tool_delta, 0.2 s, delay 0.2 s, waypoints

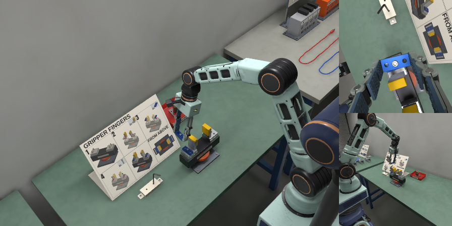R -23 1175 979, -21 97 -16, -59 1 80, 49. Base. Camera 1426, -4 73 68, 100 6 0

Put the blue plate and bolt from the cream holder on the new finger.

R406501464502500493491 B500500500
